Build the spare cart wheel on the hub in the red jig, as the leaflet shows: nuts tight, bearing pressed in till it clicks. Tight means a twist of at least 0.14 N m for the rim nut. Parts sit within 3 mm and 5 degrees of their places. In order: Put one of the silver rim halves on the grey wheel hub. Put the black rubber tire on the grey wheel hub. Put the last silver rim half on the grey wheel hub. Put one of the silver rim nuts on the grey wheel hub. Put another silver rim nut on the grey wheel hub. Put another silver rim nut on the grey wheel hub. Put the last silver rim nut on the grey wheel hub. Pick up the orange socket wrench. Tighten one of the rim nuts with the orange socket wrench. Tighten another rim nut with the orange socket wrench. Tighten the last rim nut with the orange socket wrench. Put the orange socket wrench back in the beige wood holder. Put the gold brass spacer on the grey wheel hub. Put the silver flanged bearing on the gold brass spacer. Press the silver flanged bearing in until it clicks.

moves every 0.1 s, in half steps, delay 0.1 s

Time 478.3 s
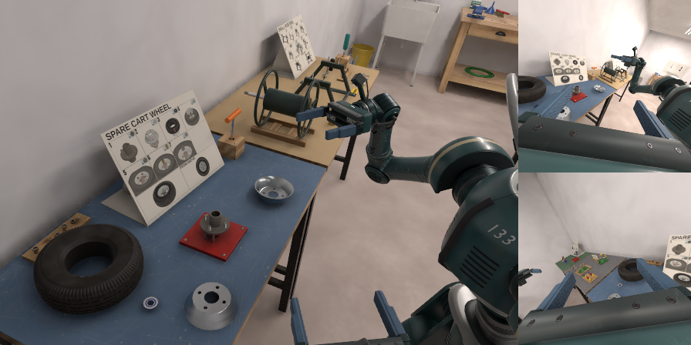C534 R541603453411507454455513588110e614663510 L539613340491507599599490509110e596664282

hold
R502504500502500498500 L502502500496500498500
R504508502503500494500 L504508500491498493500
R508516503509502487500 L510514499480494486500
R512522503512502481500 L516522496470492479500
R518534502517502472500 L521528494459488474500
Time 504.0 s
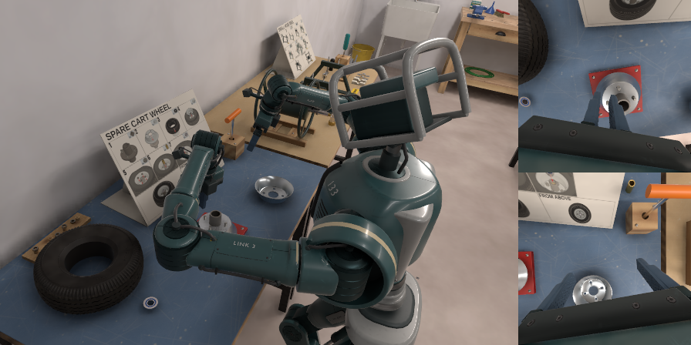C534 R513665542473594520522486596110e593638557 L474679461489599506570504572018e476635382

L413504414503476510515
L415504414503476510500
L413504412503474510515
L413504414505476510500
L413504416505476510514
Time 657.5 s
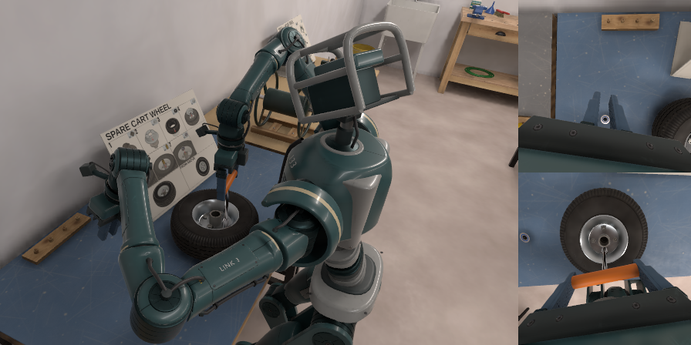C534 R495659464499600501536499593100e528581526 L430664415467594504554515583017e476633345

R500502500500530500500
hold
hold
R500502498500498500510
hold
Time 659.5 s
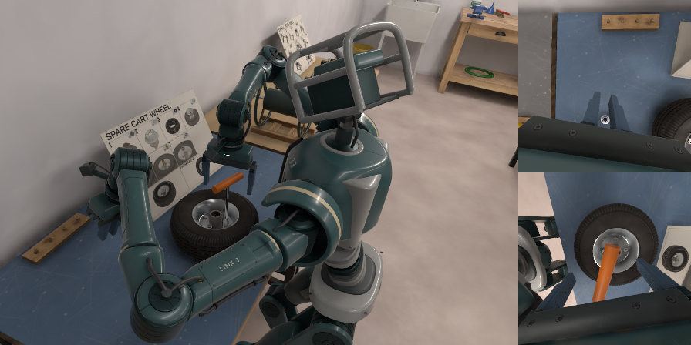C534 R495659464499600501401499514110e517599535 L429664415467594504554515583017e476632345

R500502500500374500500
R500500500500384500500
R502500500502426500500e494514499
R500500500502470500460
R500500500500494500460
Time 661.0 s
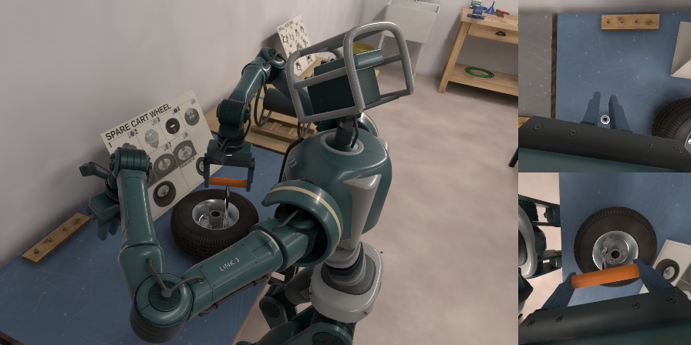C534 R495659464499600501401499515100e517598534 L429664415467594504554515583017e476632345

R502502500500626500500
R502502500500624500500
R500502500500624500500
R500502500500624500500e528456475
R500502500500626500500
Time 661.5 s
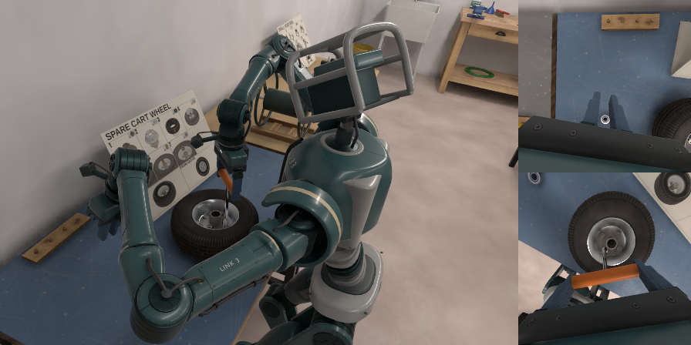C534 R495659464499600501470499595100e523588531 L430664415467594504554515583017e476633345

R500502500500624500500
R500502500500616500500
R500502500500574500500
R500502498500530500500
hold
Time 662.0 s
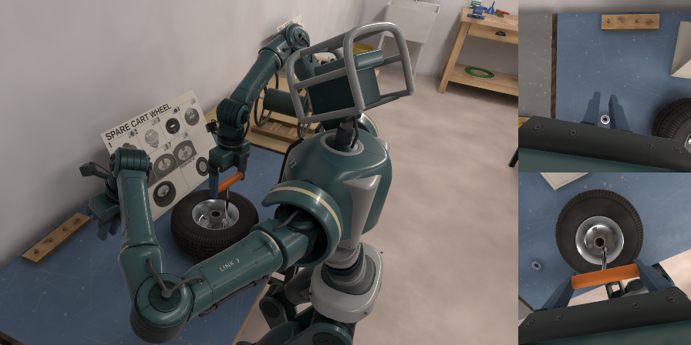C534 R495659464499600501563500578100e530578524 L430664415467594504554515583017e476633346

R500502500
R500500500500500500500
hold
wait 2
R500500500500498500510
hold
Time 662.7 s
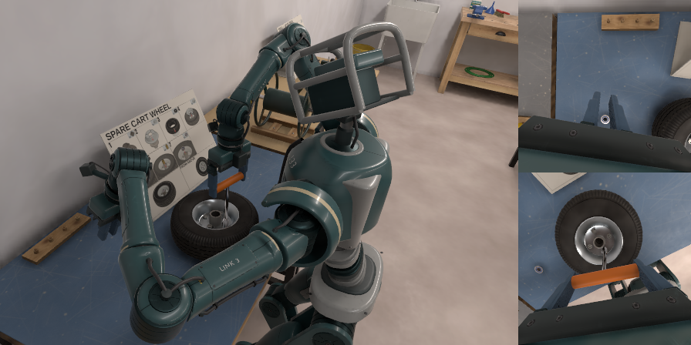C534 R495659464500600501565499576100e530578523 L430664415467594504554515583017e476633346

R500500500500500500500
hold
R500500500500496500500
R500500500500458500500
R500502500500412500500
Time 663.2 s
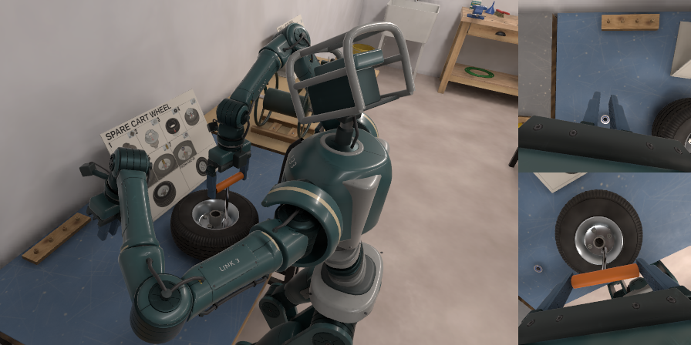C534 R495659464500600501562499578110e530578524 L430664415467594504554515583017e476633346

R500502500500384500500
R500500500500378500500
R500500500500376500500e474540525
R500500500500376500500
R500500498500374498500
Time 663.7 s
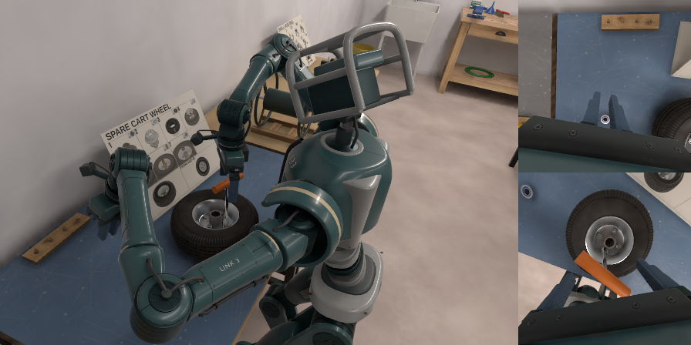C534 R495659464499600501464498593110e523588530 L430664415467594504554515583017e476633345

R500500498500376498500
R500500500500376500500e479540514
R500500500500376500500
R500500500500376500500
R500500498500376498500e483536508
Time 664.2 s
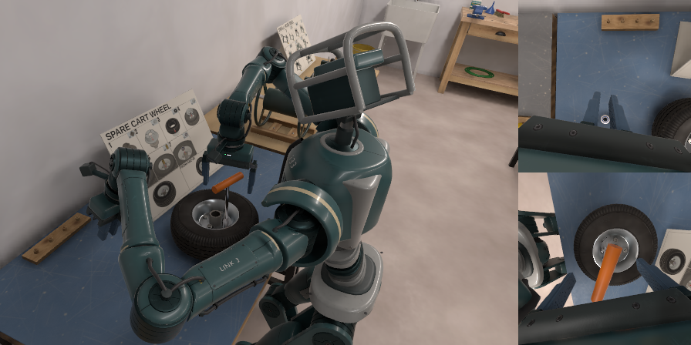C534 R495659464499600501400499508110e517599534 L430664415467594504554515583017e476633345

R500500500500378500500
R500500500500380500500
R500502500500416500500
R500502500500462500460
R502500500500492500460
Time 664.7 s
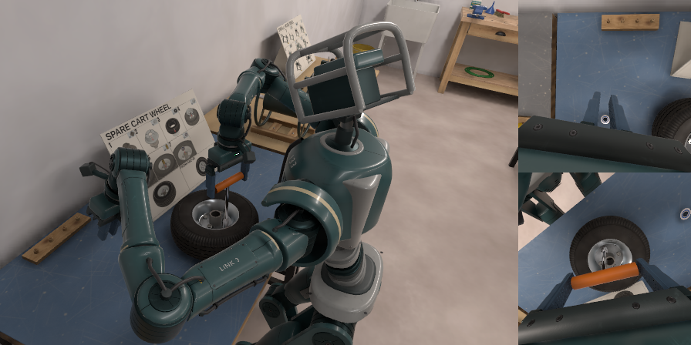C534 R495659464499600501433500425110e513608536 L429664415467594504554515583017e476632345

R502500500500500500460
R500500500500502500490
R500500500500504500490
R500500500500540500490
R500500500500588500500e512470495
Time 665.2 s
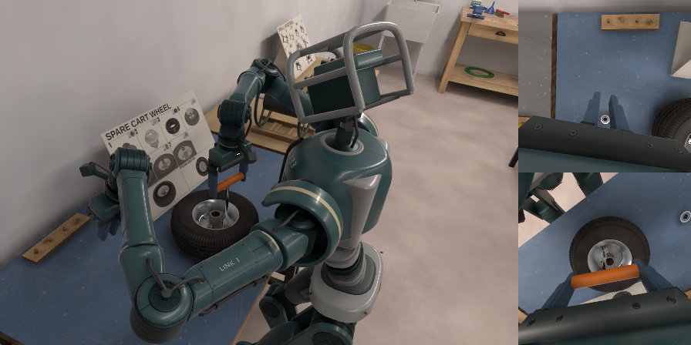C534 R495659464499600501432500427100e513608536 L429664415467594504554515583017e476632345

R500500500500616500500
R500500500500624500500
R500500500500624500500e517462492
R500500500500626500500
R500500500500624500500
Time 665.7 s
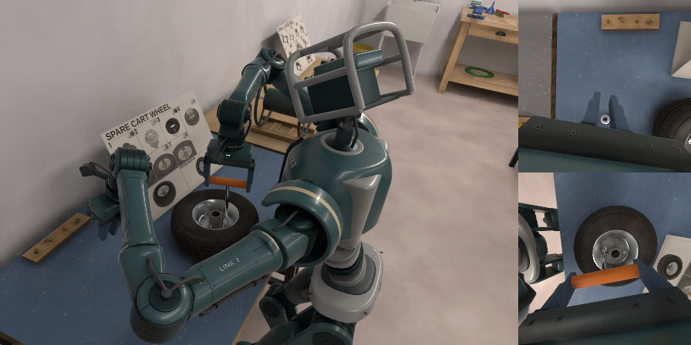C534 R495659464499600501403499523100e517599535 L429664415467594504554515583017e476633345

R500500500500622500500e523458486
R500500500500622500500
R500500500500624500500
R502500500500626500500
R500500500500624500500e529454473
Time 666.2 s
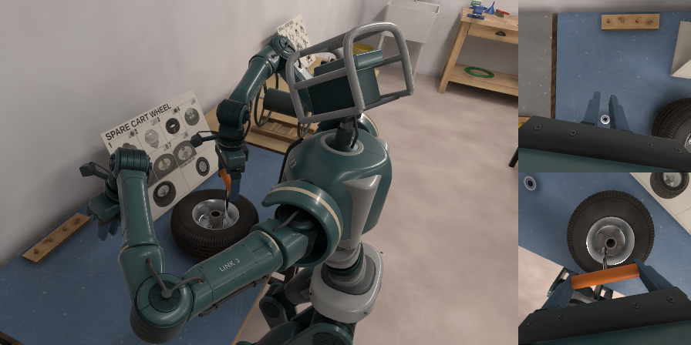C534 R495659464499600501477499597100e523589531 L430664415467594504554515583017e476633346

R500500500500624500500
R500500498500622500500
R500500500500584502500
R500500500500536500500
hold
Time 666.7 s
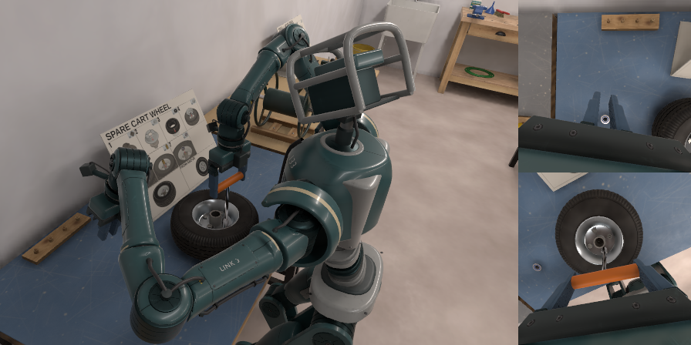C534 R495659464499600501564499577100e530579524 L430664415467594504554515583017e476633346

hold
R500500500500500500510
hold
hold
hold
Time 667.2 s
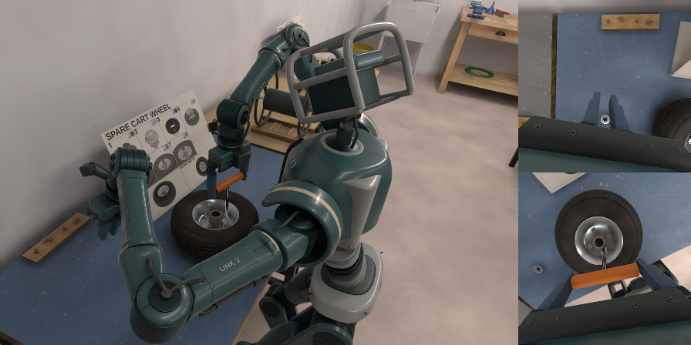C534 R495659464500600501565499576110e530578524 L430664415467594504554515583017e476633346

R500500500500496500500
R500500500500460500500
R500500500500412500500
R500500500500382500500
R500500498500376500500e473542527
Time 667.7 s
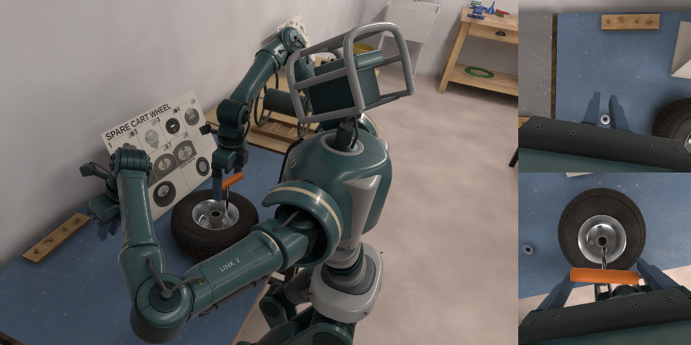C534 R495659464499600501530499596110e528581527 L430664415467594504554515583017e476633345

R500500498500376500500
R500500500500376500500
R500500500500376498500e476540519
R500500500500376498500
R500500500500376500500
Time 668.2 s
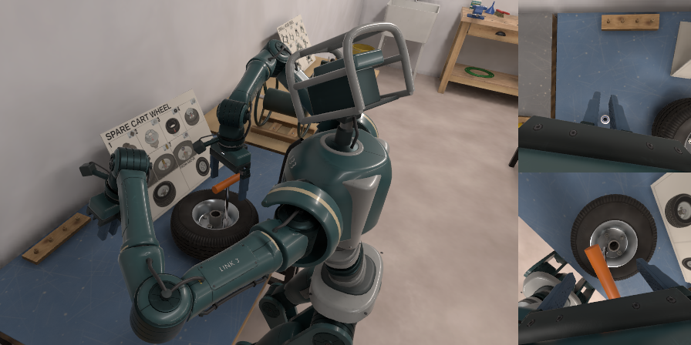C534 R495659464500600501427499568110e521593533 L429664415467594504554515583017e476633346

R500502500500376500500
R500500500500378500500e483536508
R500500498500376500500
R500500500500374500500
R502502500500378498500
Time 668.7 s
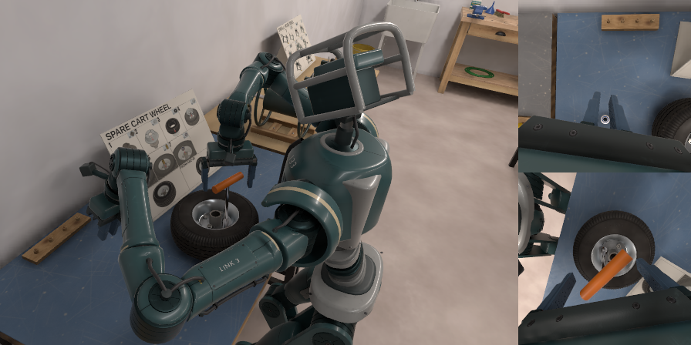C534 R495659464499600501407499464110e515603535 L430664415467594504554515583017e476633346

R500500500500416498500
R500500500500462500460
R500500500500492500460
R500500500500502500460
R500500500500502500490
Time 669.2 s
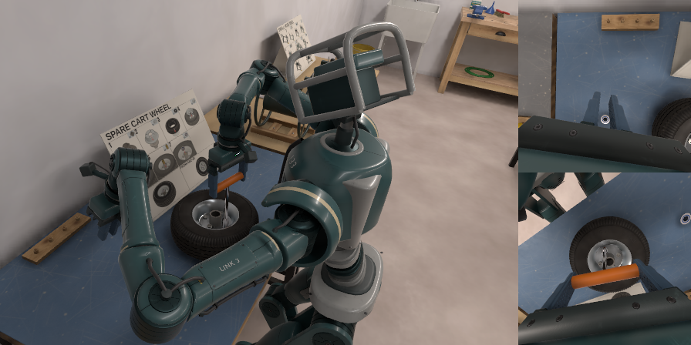C534 R495659464499600501435500424100e513609536 L430664415467594504554515583017e476633345

R500500500500504500490
R500500500500540500490e508480497
R500500500500588500500
R500500500500616500500
R500500500500622500500
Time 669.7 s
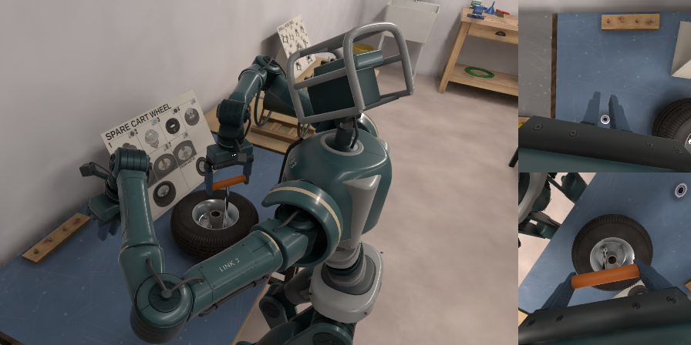C534 R495659464499600501410500456100e514605536 L430664415467594504554515583017e476633346

R500500500500626500500
R502500500500626500500e519456488
R502500500500624500500
R502500500500622500500
R500500500500624500500
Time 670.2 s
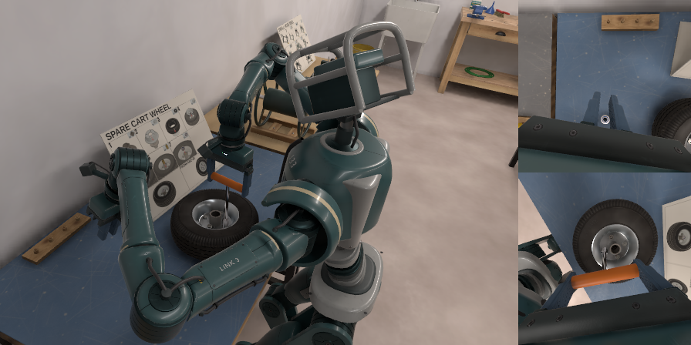C534 R495659464499600501421498562100e519595534 L429664415467594504554515583017e476632346

R500502500500626498500e526456479
R500502500500624498500
R502502498500624500500
R502502498500624500500
R500502500500622500500
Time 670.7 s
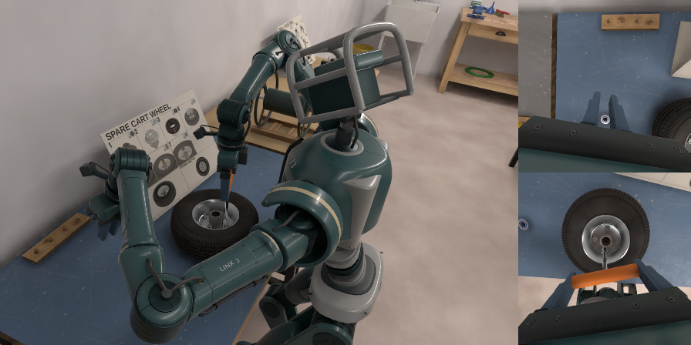C534 R495659464499600501521499598100e526585529 L430664415467594504554515583017e476633345

R500502500500586500500
R500502500500536500500
hold
R500502500500500500500
hold
R500502500500500500510
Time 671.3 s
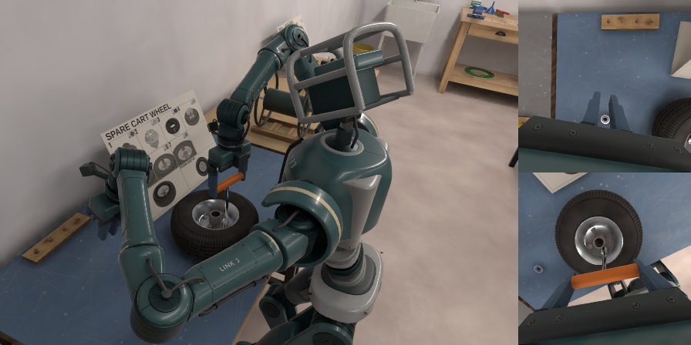C534 R495659464499600501565499576100e530579525 L430664415467594504554515583017e476633346

hold
hold
hold
R500498500500496500500
R500498500500458500500
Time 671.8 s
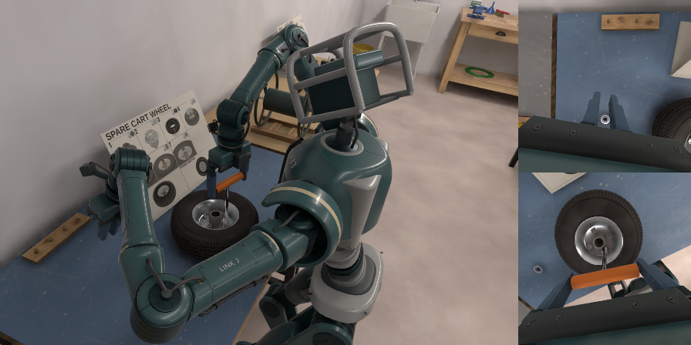C534 R495659464499600501565499576110e529579525 L430664415467594504554515583017e476633346

R500500498500412500500
R500502500500384500500e473538527
R500500500500376500500
R500500500500376500500
R500500500500374500500
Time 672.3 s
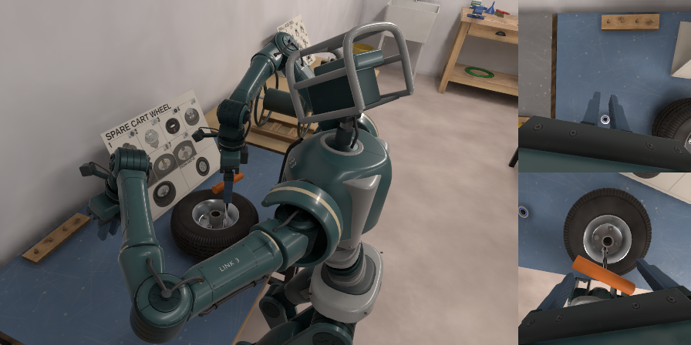C534 R495659464499600501485499599110e524586530 L430664415467594504554515583017e476633346

R500500500500376498500e478540516
R500500500500376498500
R500500500500378500500
R500500500500374500500
R500500500500376500500e483536508
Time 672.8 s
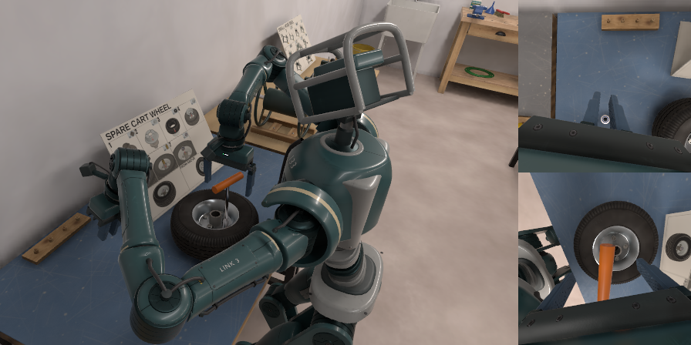C534 R495659464499600501405499530110e518598534 L430664415467594504554515583017e476633345

R500500500500376500500
R500500500500376500500
R500500500500378500500
R500500500500416500500
R500502500500464500460
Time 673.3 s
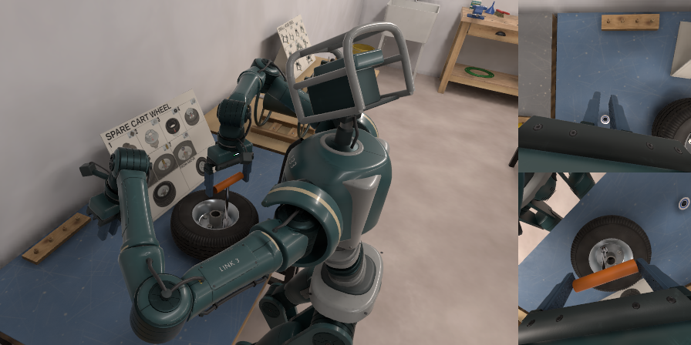C534 R495659464499600501429500429110e514608536 L429664415467594504554515583017e476633346

R500502500500492500460
R500500500500500500460
R500500500500502500460
R500500500500504500490
R500500500500540500490e508480499
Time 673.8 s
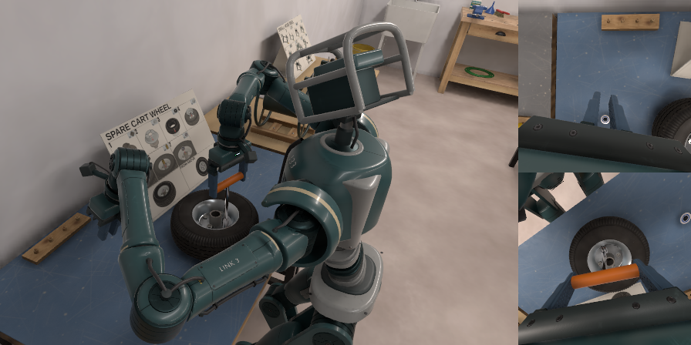C534 R495659464499600501435500424100e513609536 L429664415467594504554515583017e476633346

R500500500500588500490
R500500500500616500500
R500500500500622500500
R500500500500624500500
R500500500500626500500e519458490
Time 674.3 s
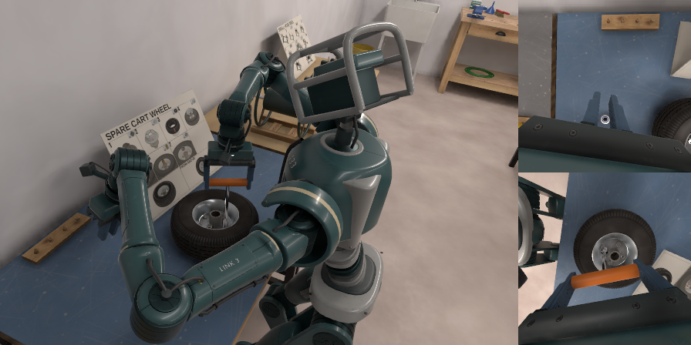C534 R495659464499600501400499499100e516602535 L429664415467594504554515583017e476633346

R502500500500624500500
R502500500500624500500
R500500500500624500500e522456484
R500500500500624498500
R500500498500624500500
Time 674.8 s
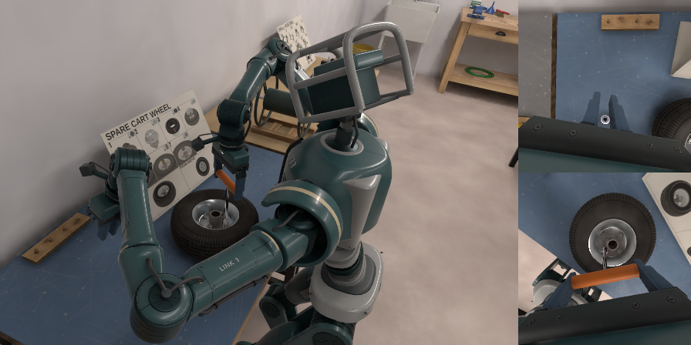C534 R495659464499600501455499589100e521592532 L429664415467594504554515583017e476633346

R502500498500626500500
R502500500500624500500e531456473
R500500500500620500500
R500500500500584500500
R500500500500536500500
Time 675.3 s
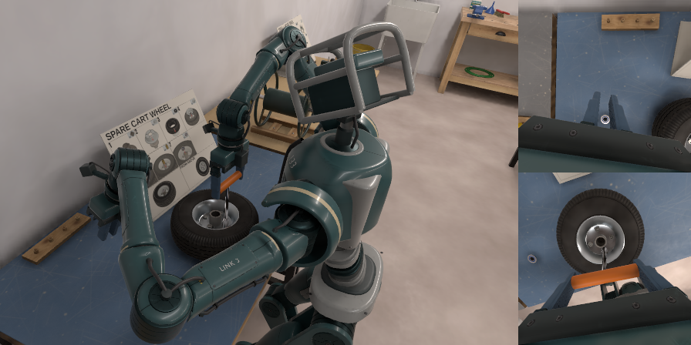C534 R495659464500600501559499581100e528581526 L430664415467594504554515583017e476633345

hold
hold
R500500500500500500510
hold
hold
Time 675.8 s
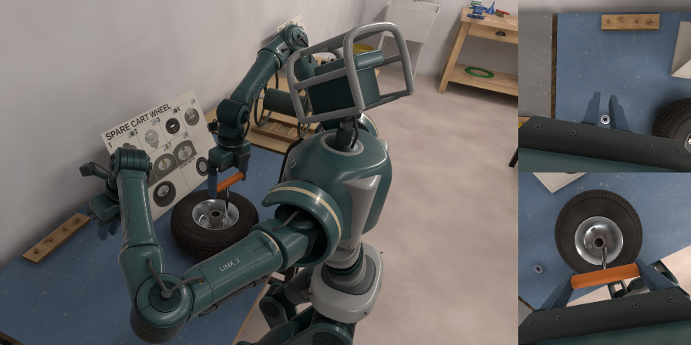C534 R495659464500600501565499576108e529579525 L430664415467594504554515583017e476633345

hold
R500500500500496500500
R500500498500460500500
R500500498500412500500
R500500500500384500500
R500500502500378500500
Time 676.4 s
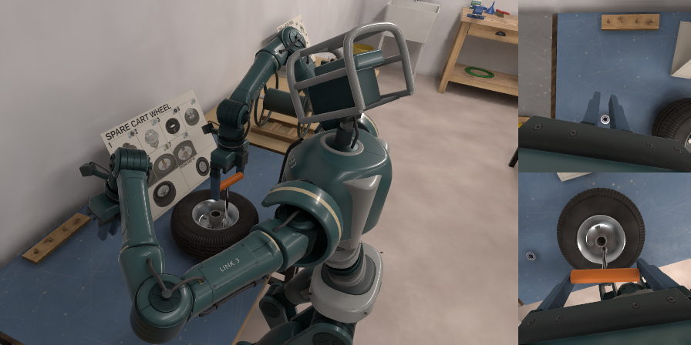C534 R495659463499600501539499592110e527582527 L430664415467594504554515583017e476633345

R500500500500376500500e476540523
R500502500500376500500
R500500500500376500500
R500500500500376500500
R500500500500376500500e479538510
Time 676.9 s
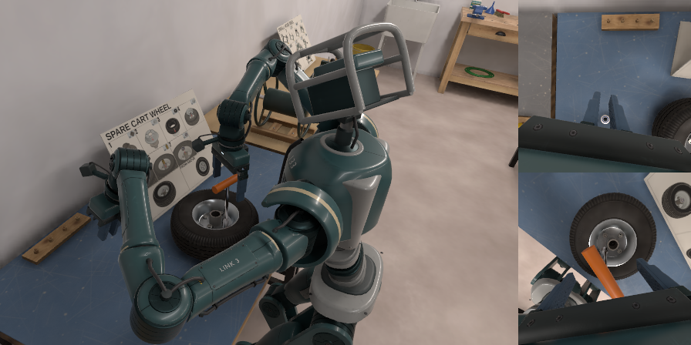C534 R495659464499600501435498576110e520594533 L430664415467594504554515583017e476633346

R500500500500376498500
R500500500500376500500
R500502500500376500500
R500500500500378500500e486532503
R500500500500380500500
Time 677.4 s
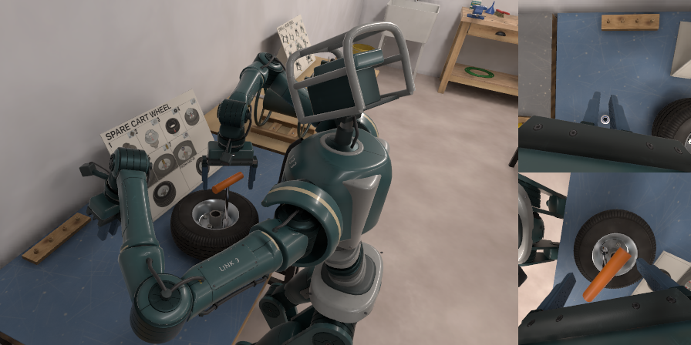C534 R495659464499600501403499474110e515604536 L429664415467594504554515583017e476633345

R500500500500416500500
R500502500502464500460
R500500500502492500460
R500500500500500500460
R500500500500500500460
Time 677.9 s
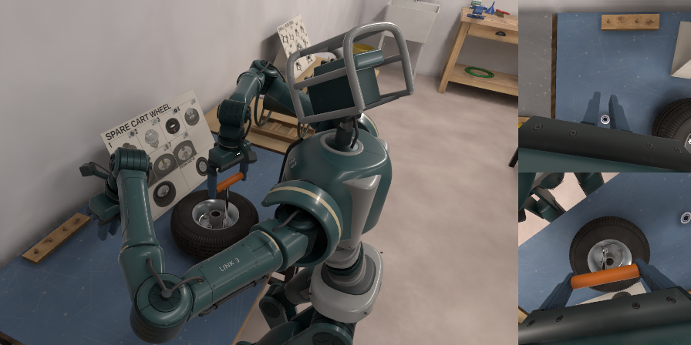C534 R495659464499600501435501424101e513609536 L430664415467594504554515583017e476633345

R500500500500504500490
R500500498500540500490
R500500500500588500490
R500500500500616500500e516464496
R500500500500622500500
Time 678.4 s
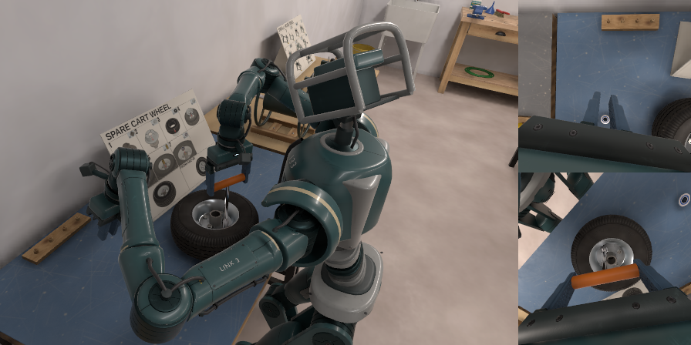C534 R495659464499600502415500447100e514607535 L430664415467594504554515583017e476633345

R500500500500624500500
R500500500500626500500
R500500500500626500500e521458490
R500500500500624502500
R502500500500624502500
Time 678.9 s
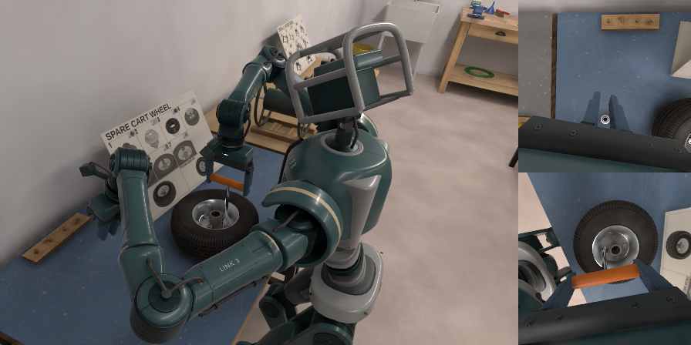C534 R495659464500600501415499553100e518597534 L429664415467594504554515583017e476633346

R500500500500624500500
R500500500500624500500e524456479
R500500500500624500500
R500502500500622500500
R500502500500620500500
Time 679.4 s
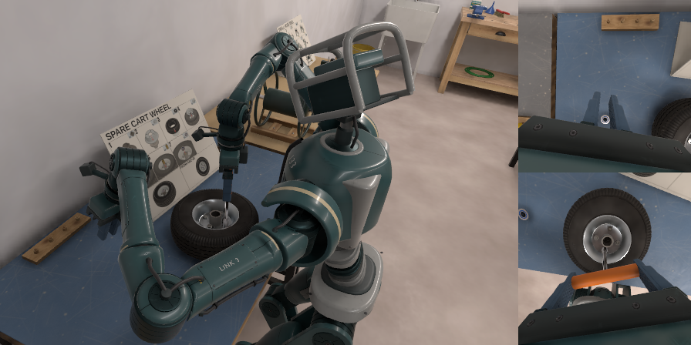C534 R495659464499600501510499599100e525586529 L429664415467594504554515583017e476633346

R500502500500586500500
hold
R500502500502508500500
hold
hold
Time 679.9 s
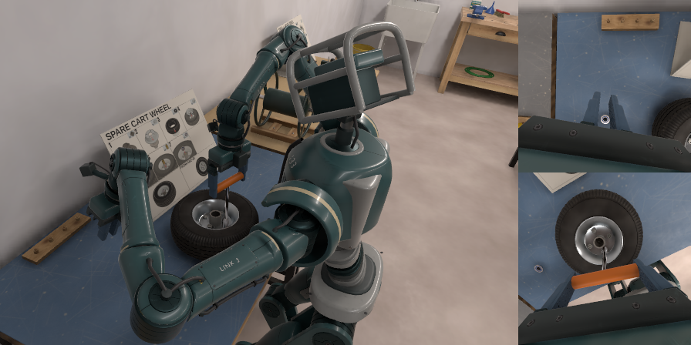C534 R495659464499600501565500576100e529580525 L430664415467594504554515583017e476633345

R500502500500498500510
hold
hold
hold
R500498500500496500500
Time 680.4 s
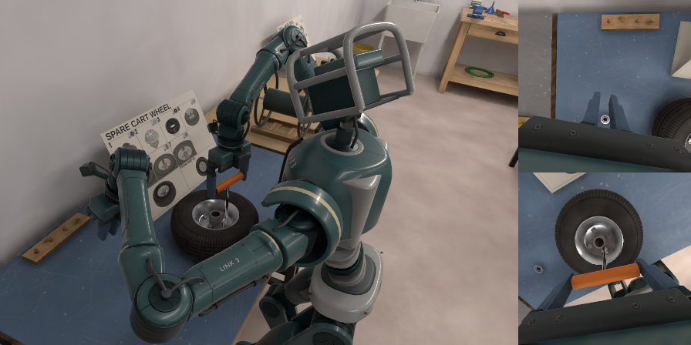C534 R495659464499600501565499576110e528580525 L429664415467594504554515583017e476633345

R500498500500460500500e495508509
R500500500500412500500
R500500500500384500500
R500500500500376500500
R500500500500374500500
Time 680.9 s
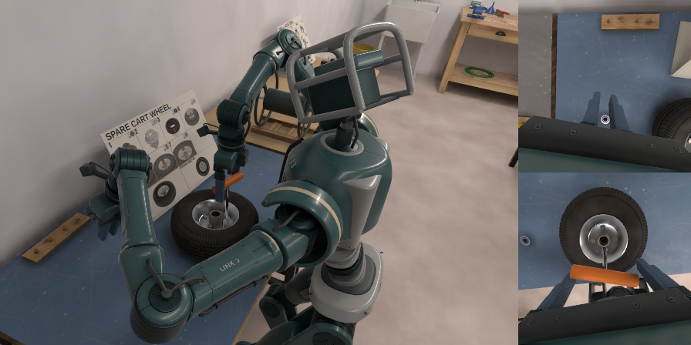C534 R495659464499600501519499598110e525585529 L430664415467594504554515583017e476633345

R500500500500376500500e476540519
R500500500500376500500
R500500500500374500500
R500500500500376498500
R500500500500376498500e483538508
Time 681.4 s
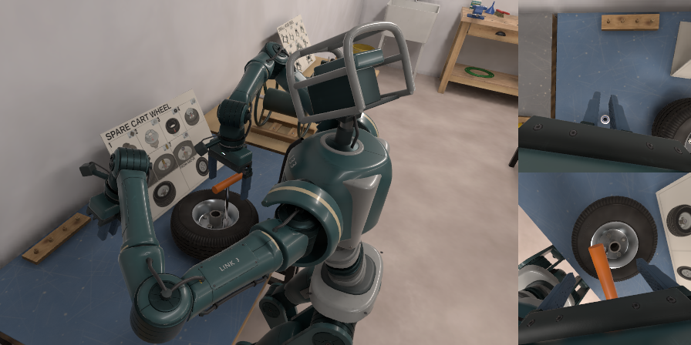C534 R495659464499600501419498559110e519596534 L430664415467594504554515583017e476632345

R500500500500376500500
R500500500500376500500
R500500500500376500500
R500502500500378500500
R500500500500416500500e492518501
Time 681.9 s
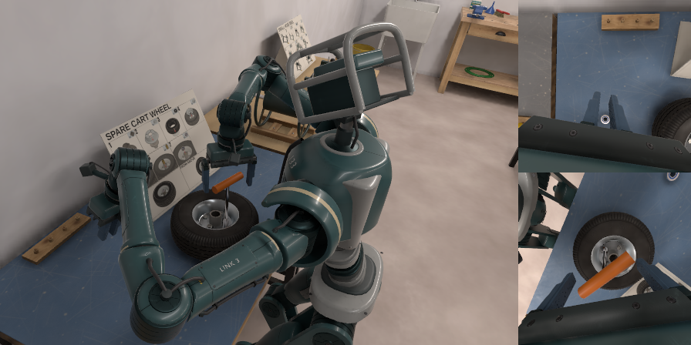C534 R495659464499600501412500453110e514606536 L430664415467594504554515583017e476633346

R500500500500464500460
R500500500500494500460
R500500500500500500460
R500500500500500500490
R500500500500504500490
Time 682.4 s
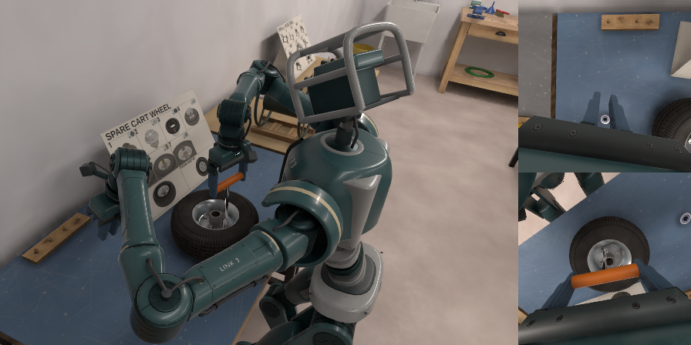C534 R495659464499600501435500424100e513609536 L429664415467594504554515583017e476633345

R500500500500534500490
R500500500500572500500
R500500500500596500500
R500500500500602500500
R500500500500602500500e514468495
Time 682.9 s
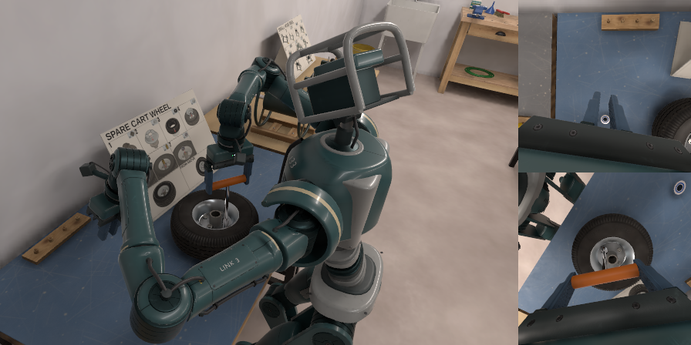C534 R495659464499600501409500457100e514606536 L429664415467594504554515583017e476633345

R500500500500602500500
R500502500500602500500
R500502500500602500500e517466490
R500502500500602500500
R502502500500600500500
